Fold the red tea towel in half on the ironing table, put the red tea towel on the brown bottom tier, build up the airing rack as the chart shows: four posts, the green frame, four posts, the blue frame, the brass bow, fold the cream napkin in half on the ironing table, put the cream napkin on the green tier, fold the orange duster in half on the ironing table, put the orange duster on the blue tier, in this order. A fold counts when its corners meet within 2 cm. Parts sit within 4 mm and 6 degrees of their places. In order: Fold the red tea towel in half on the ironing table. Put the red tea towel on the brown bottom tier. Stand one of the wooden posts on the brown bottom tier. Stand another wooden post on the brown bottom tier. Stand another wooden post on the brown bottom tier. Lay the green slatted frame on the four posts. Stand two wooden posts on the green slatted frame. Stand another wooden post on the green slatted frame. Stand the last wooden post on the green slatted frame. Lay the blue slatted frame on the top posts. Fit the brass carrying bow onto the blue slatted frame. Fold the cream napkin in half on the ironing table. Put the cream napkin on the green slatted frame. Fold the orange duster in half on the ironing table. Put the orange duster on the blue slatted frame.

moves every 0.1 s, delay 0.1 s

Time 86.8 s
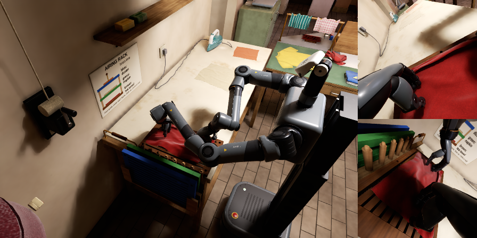C543 R535747458516598491415518549030t517523624i526570625m506570625r485570621e593678529 L482746482496599483475483405030t517476623i526430625m506430624r485430621e533697401

hold
R501501500 L500501500
hold
R500501500
hold
Rm500501500
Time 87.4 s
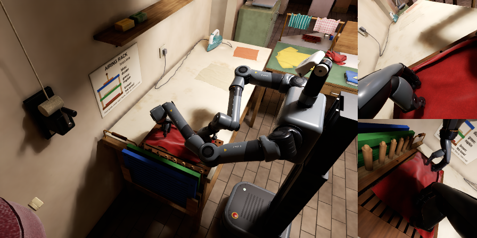C543 R536747458515598491415518549030t517523624i526570625m506570624r485570621e593678529 L482747482496599484475483405030t517476623i526430625m506430624r485430621e533697401

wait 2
R501500500i500500499 L501501500
R502501501 L502501501
R502501502 L502501501
R503500502 L503501502
R503500503i500500501 L503501503i500499500
R503501503 L503501503
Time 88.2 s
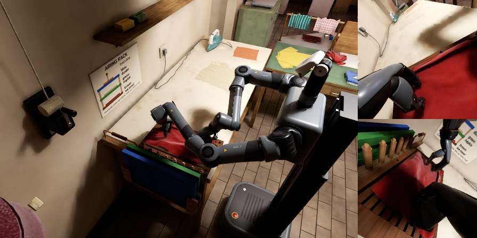C543 R537747458515598491415518549030t517523624i526570624m506570624r485570621e593678529 L483747482496599484475483405030t517476623i526431625m506430624r485430621e533697401

R502501503m500500501 L503501502
R503501503 L503501502i500498500
R503501502 L502501502
R503501502 L503501503i500497500
R503501503 L503501503
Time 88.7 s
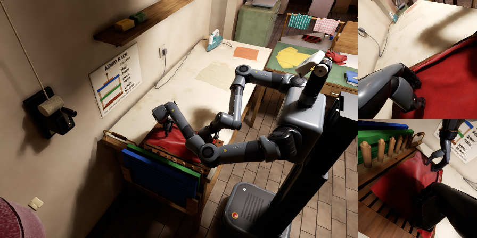C543 R538747459515598491415518549030t517523624i526570625m506570625r485570621e594678531 L484747483496599484475483405029t517476623i525432624m506430624r485430621e533698401

R503501503 L503501503i500497501
R503501503 L503501502
R503501502 L503501502i500497501m500500501
R502501502m500501500 L502502502
Ri500501500
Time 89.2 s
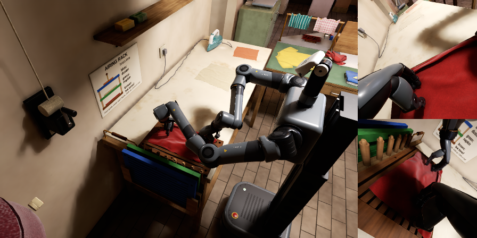C543 R540747460515598491415518549030t517523624i526570625m506570625r485570621e595678532 L486747485496599484475483405030t517476623i526431624m506430624r485430621e533698401

Li500496501
Lm500499500
hold
R500501501 L500502501
R501501502 L501501502m500499500
R502501503 L502501503
R502500503 L502501504i500496501
R502501503m500500499 L502501504
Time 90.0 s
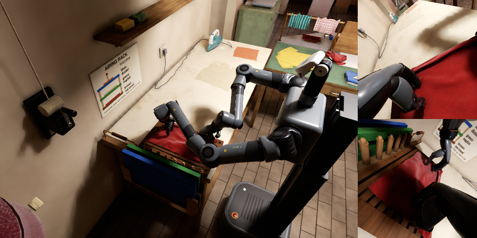C543 R540747461515598491415518549030t517523624i526570625m506570625r485570621e596678533 L486747485496599484475483405030t517476623i526431625m506430625r485430621e533698401

R502501503 L502501503
R502500503 L502501503
R502501503 L502501503i500496500
R501501503m500500501 L502501503
R501500503i500501499 L502501503
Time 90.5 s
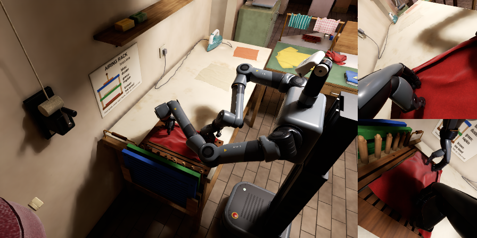C543 R541747463515598491415518549030t517523624i526570625m506570624r485570621e597678535 L487747487496599484475483405031t517476623i526430625m506430625r485430621e533698402

R502500503 L502501503
hold
Ri500500501
hold
Li500498501
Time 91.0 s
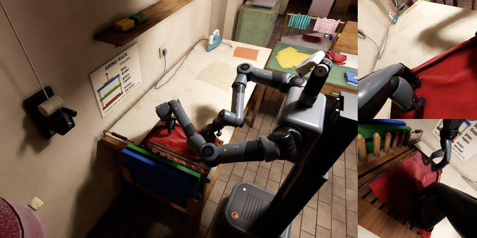C543 R542747464515598491415518549030t517523624i526571624m506570624r485570621e597678536 L488747488496599484475483405031t517476623i526429625m506430625r485430621e534699402

hold
Rm500501500
L499501500
R499499500i500499500 L499499500
R499494500 L499494500i500498500
R500488500 L499488500i500499500
R501482500 L500482500i500502500
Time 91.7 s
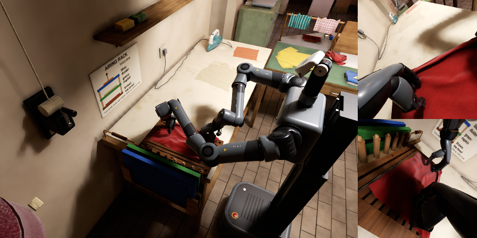C543 R542745464516598491415518549030t517523624i526569625m506570624r485570621e597677536 L488745488496599483475483405032t517477623i526428625m506429625r485430621e533698402

R497482501i500501500 L500482496500501501500i500502500
R491491505 L499488488501504502500
R485497508 L498494482501505502500
R482500509 L498498479501504501500
R482500509 L498499479500503501500
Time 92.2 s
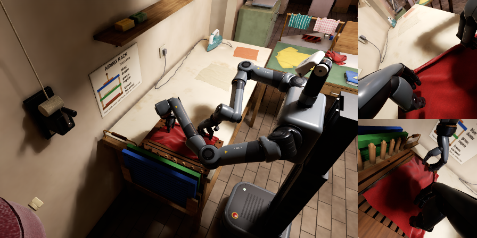C543 R537740466516598491415518549030t517523624i526570625m506570624r485570621e598675536 L487739482492599485471483406031t517477623i526429625m506429625r485430621e533696397

R483500509e498497498 L498499479500503501500
R483500510e498496498 L498499479501503501500
R482500510 L498499478501503501500
R482500510 L498499478500503501500
R482500509 L498500478500503501500
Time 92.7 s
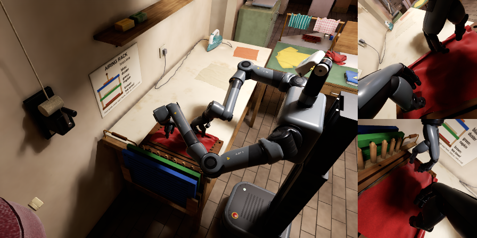C543 R526740472516598491415518549030t517523624i526570625m506570624r485570621e597674535 L486738469489598487465484408031t517477623i526429625m506429625r485430621e534697385

R483500510 L498500479500503501500
R483500510 L498499479500502501500
R482500510 L497499479500502501500
R482500510 L498500479500503501500
R483501509 L498501480501504501500
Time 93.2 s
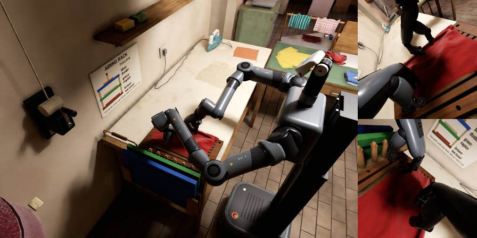C543 R517740478516598491415518549030t517523624i526570625m506570624r485570621e596675534 L484738458486598488461483409031t517477623i526429625m506429625r485430621e535696376

R486503507 L499503482501505502500
R490507505 L499506487501504502500
R496512503e499501498 L499511494500502501500
R499513501e500503499 L500513499
R500510501 L501511501
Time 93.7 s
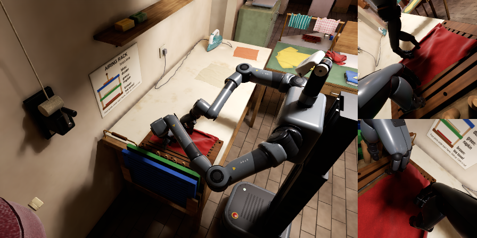C543 R512745480516598491415518549030t517523624i526570625m506570624r485570621e594676532 L483742452483598490456483412031t517477623i526429625m506429625r485430621e537698372

R500507500 L500507500
L500503500
hold
hold
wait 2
R501500500
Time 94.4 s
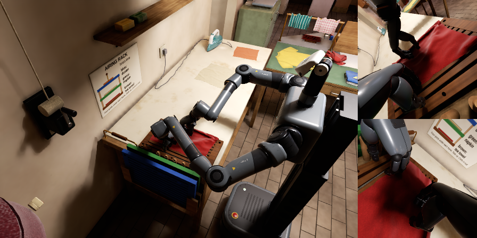C543 R512746480516598491415518549030t517523624i526570625m506570624r485570621e594678532 L483744452483598490456483412031t517477623i526429625m506429625r485430621e538698372

hold
hold
R500501500
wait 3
R501501500
hold
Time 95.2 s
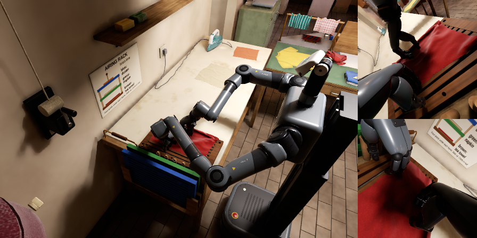C543 R512747480516598491415518549030t517523624i526570625m506570624r485570621e595678532 L483744452483598490456483412031t517477623i526429625m506429625r485430621e538698372

R500501500
hold
hold
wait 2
R501501500 L502500499
L503500498
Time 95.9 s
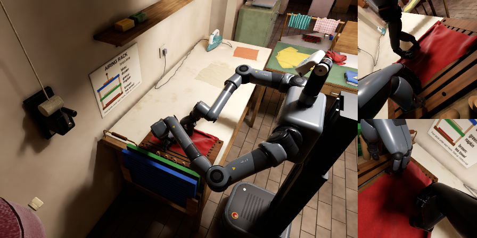C543 R512747480516598491415518549030t517523624i526570625m506570624r485570621e594678532 L483744452483598490456483412031t517477623i526429625m506429625r485430621e538698372

R500500500 L504500498
L506500498
R500501500 L506500498
L506500497
L505501498
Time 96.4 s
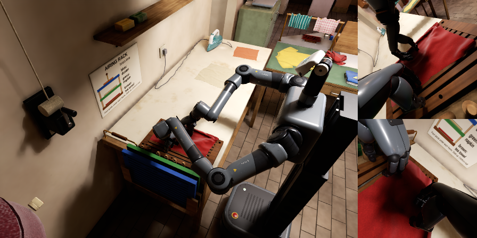C543 R512747480515598491415518549030t517523624i526570625m506570624r485570621e595678532 L486744451482598490456483412031t517477623i526429625m506429625r485430621e539699369

L504503498
R500500500 L503504498
L501504499
L500503500
L500503501
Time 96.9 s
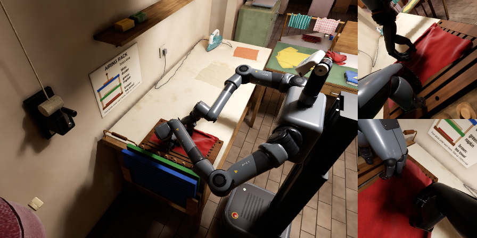C543 R512747480515598491415518549030t517523624i526570625m506570624r485570621e595678532 L488746450483598490456483412031t517477623i526429625m506429625r485430621e540699368

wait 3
L500500500
L500502500
L500503499
R500501500 L499503499
R500501500 L499504499
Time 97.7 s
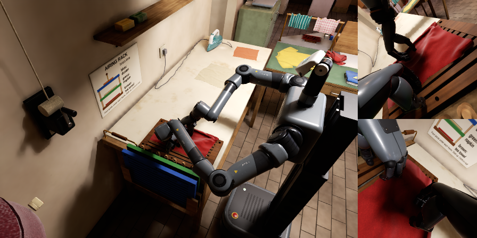C543 R512747480515598491415518549030t517523624i526570625m506570624r485570621e594678532 L488747450483598490456483412031t517477623i526430625m506429625r485430621e540700368

Li500500499
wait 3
Li500499501
hold
L499504499
hold
hold
L499504498
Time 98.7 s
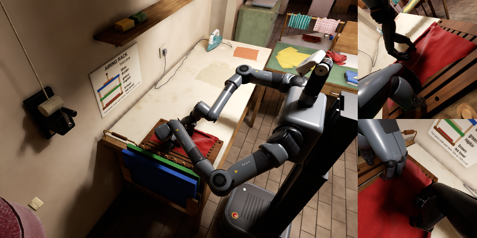C543 R513747480515598491415518549030t517523624i526570625m506570624r485570621e595678532 L488747450483598491456484412030t517477623i526431624m506429625r485430621e540700368

L498504497
L497503497
Ri500500499 L497503496499500500500i500499501
L497503496
L496504496
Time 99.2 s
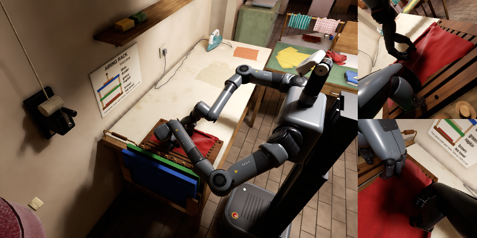C543 R513747480515598491415518549030t517523624i526570624m506570624r485570621e595678532 L487747450483598491456484412031t517477623i526429625m506429625r485430621e540700368

Ri500500501 L496504496i500501500
Ri500500501 L497503497i500501500
R499501500 L497503497
L497503497i500501500
L497502496
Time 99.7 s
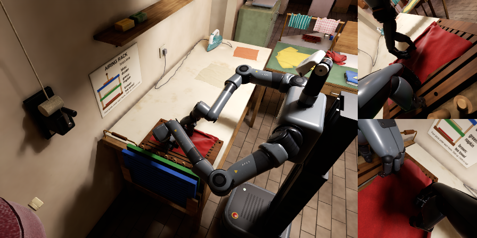C543 R513747480515598491415518549030t517523624i526569625m506570624r485570621e595678532 L486747449483598490456484412031t517477623i526429625m506429625r485430621e539699368

Ri500501500 L497502496
hold
Li500501499
L499502499
Ri500502500 L499502499
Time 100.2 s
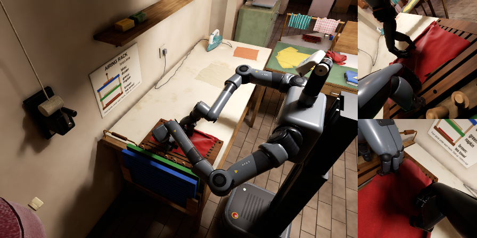C543 R512747480515598491415518549030t517523624i526569624m506570624r485570621e595678532 L485747448483598490456483412030t517477623i526430625m506429625r485430621e539699368

hold
Rt500499500i500504501m500501500r500502500
R500496500500499501500t500495500i501508501m500505500r500505500 L500496500
R500491500i501509501m500506500 L500491500
R500485500501500502500i500505500m500504500 L500485500
R501481499502500503500i500500499m500501500 L500480501
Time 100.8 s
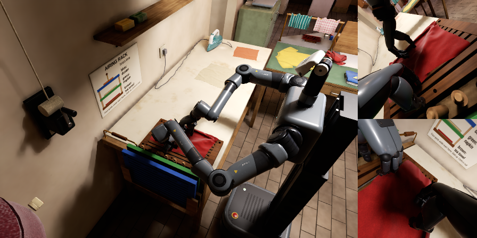C543 R512746480515599492414517548038t517520624i526576625m506574624r485574621e595677532 L484745447483598490456483412030t517477623i526431624m506429625r485430621e539699368

R502484493503500503500i500498500 L499478500501500498500
R504492486503500502500i500498500 L498479500502500497500
R504497480503501501500 L496483500502500497500
R505499478503501501500 L495488499502500497500
R505500476503501501500 L495491499501500497500
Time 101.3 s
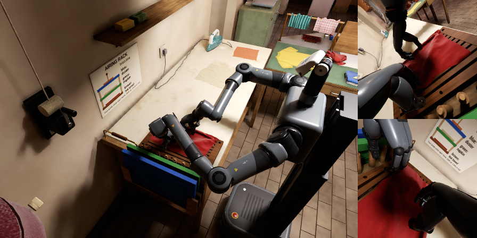C543 R514739475510599496414511550040t517518624i526575625m506575624r485575621e593675530 L484735447486599492456486411030t517477623i526431624m506429625r485430621e538695369

R506500476 L495492499501500497500
R506499476502501501500 L495493500
R505499476e492497483 L495493500501500499500
R505499476501500500500 L495494499501500498500
R505499477502501500500 L494494499501500498500
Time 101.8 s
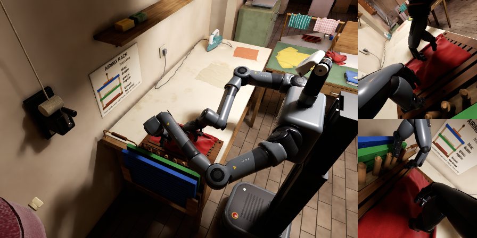C543 R516739461509600500415507551040t517518624i526575625m506575624r485575621e588674519 L481730447491599494455491411030t517477623i526431624m506429625r485430621e536694372

R506499477502501501500 L493494499501500498500
R506500476502500501500 L494495499501500498500
R505500476502500501500 L494494500501500498500
R505500476502501501500 L493494500502500498500
R505500477502501501500 L492494498502500498500
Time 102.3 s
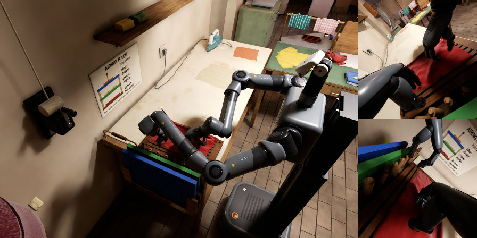C543 R519739448507600504415504553040t517518624i526575625m506575624r485575621e584675508 L477727447495600497455495411030t517477623i526431624m506429625r485430621e534692376

R506500477502501501500 L490493498501500498500
R505501480502501501500 L488491498501500497500
R504504485503501501500e498499482 L486488497502500497500
R502510492502501501500e499501488 L487488497
R501515497 L491492498
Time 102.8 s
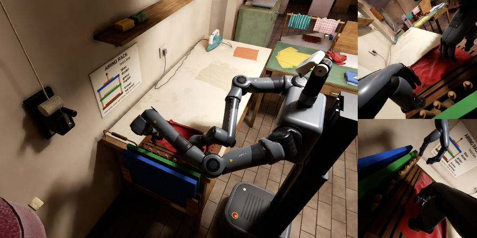C543 R521740438506599508416501554040t517518624i526575625m506575624r485575621e583676499 L471723446500600500454500411030t517477623i526431624m506429625r485430621e532689382

R500515500 L494496498
R500511501 L496497499
R500506500 L498498500
L499499500
hold
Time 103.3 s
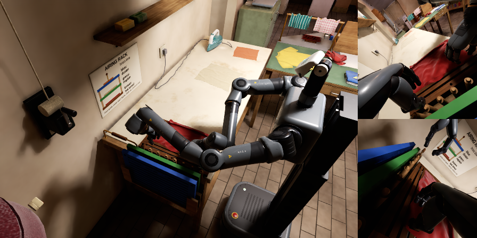C543 R521746437506599509416500555040t517518624i526575625m506575624r485575621e583678498 L468720445500600500454500411030t517477623i526431624m506429625r485430621e531686385

hold
R500501501
R500502501500500501500
R500503500501500501500e500496498
Re499494496
